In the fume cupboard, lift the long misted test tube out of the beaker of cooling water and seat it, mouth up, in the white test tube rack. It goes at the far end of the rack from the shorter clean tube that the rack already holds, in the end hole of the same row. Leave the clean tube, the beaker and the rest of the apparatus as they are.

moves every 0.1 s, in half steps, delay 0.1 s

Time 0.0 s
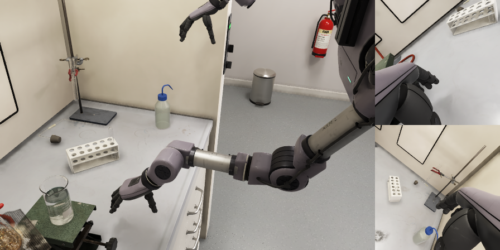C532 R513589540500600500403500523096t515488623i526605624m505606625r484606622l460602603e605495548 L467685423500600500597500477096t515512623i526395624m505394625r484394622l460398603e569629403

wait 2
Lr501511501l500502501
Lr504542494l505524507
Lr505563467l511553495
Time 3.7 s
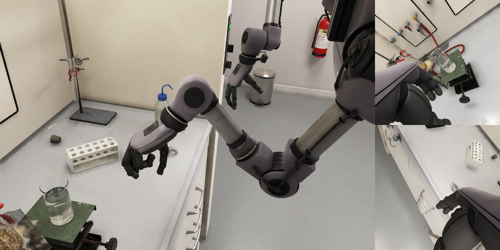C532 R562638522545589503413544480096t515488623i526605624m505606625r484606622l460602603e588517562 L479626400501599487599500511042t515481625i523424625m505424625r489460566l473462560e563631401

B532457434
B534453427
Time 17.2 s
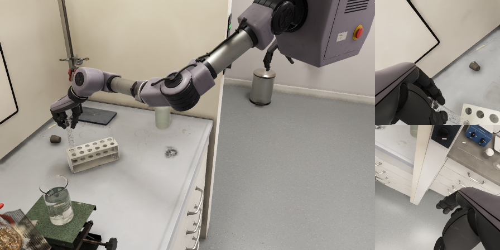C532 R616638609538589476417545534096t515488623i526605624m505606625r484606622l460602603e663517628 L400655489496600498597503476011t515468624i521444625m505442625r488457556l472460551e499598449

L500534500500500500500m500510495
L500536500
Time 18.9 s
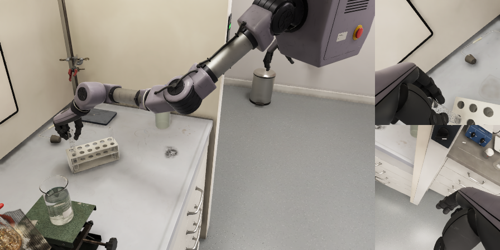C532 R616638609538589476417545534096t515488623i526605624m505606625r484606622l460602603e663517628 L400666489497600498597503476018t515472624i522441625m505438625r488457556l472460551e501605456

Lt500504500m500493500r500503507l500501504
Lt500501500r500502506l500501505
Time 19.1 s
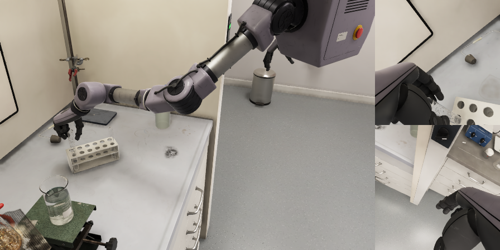C532 R616638609538589476417545534096t515488623i526605624m505606625r484606622l460602603e663517628 L400666489497600498597503476030t515477624i522433625m505431625r488459560l473461553e501605456

Lt500499500r500500504l500501504
L500496500r500500503l500501504
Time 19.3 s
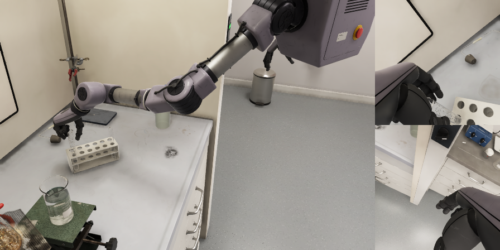C532 R616638609538589476417545534096t515488623i526605624m505606625r484606622l460602603e663517628 L400666489497600498597503476033t515477624i523430625m505430625r489460563l473461556e501605456

L500476500
L500454500
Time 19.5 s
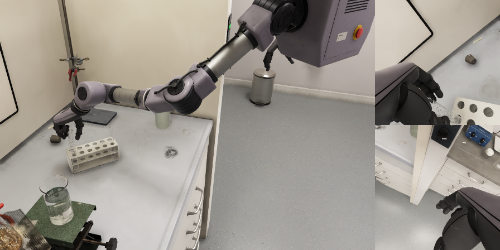C532 R616638609538589476417545534096t515488623i526605624m505606625r484606622l460602603e663517628 L400666489497600498597503476032t515477624i523430625m505430625r489460565l473462558e501605456

L498436500
L502432504
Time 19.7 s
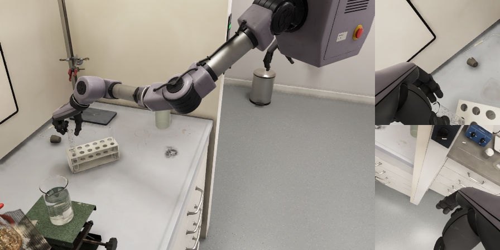C532 R616638609538589476417545534096t515488623i526605624m505606625r484606622l460602603e663517628 L400660489496600498597503476032t515477624i523430625m505430625r489460566l473462559e500603453

L508434527
L514442553
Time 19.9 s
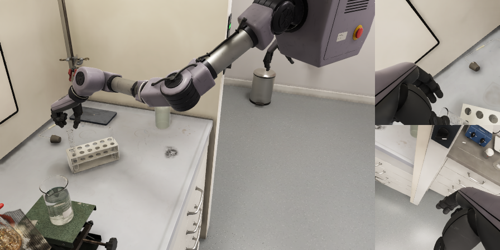C532 R616638609538589476417545534096t515488623i526605624m505606625r484606622l460602603e663517628 L400654489496600498597503476032t515477624i523430625m505430625r489460566l473462559e499598449

L516450572
L516460574
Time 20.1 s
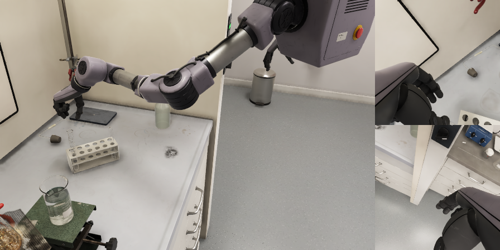C532 R616638609538589476417545534096t515488623i526605624m505606625r484606622l460602603e663517628 L402646496496600498597503476032t515477624i523430625m505430625r489460566l473462559e498597449

L515468561
L512478545
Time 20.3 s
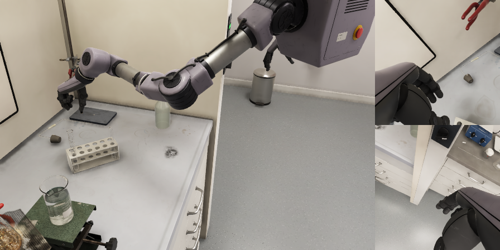C532 R616638609538589476417545534096t515488623i526605624m505606625r484606622l460602603e663517628 L403642504496600498597503476032t515477624i523430625m505430625r489460566l473462559e498599453

L506490521
L501496508
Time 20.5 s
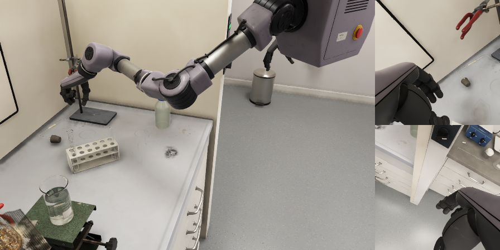C532 R616638609538589476417545534096t515488623i526605624m505606625r484606622l460602603e663517628 L404640508496600498597503476032t515477624i523430625m505430625r489460566l473462559e498601456

hold
hold
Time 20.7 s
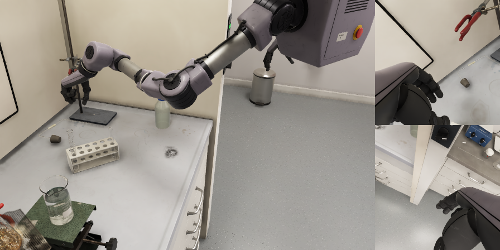C532 R616638609538589476417545534096t515488623i526605624m505606625r484606622l460602603e663517628 L404640508496600498597503476032t515477624i523430625m505430625r489460566l473462559e498602457

hold
hold
